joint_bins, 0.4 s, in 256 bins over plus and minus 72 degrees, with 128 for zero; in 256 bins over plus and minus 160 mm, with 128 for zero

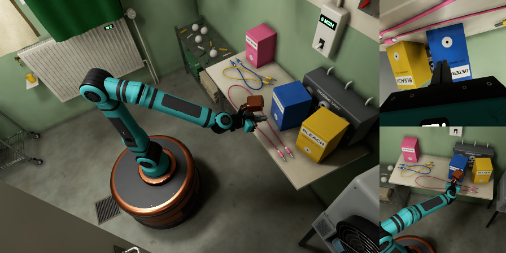R joints 19 -7 127 103 26 -115, 711 -122 914, 92 14 -37, -14 99 1, 2. Base. Camera 434 -787 1888, -6 59 -80, 97 -15 -19

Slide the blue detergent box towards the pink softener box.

131 134 129 158 133 100 14 128 128 128
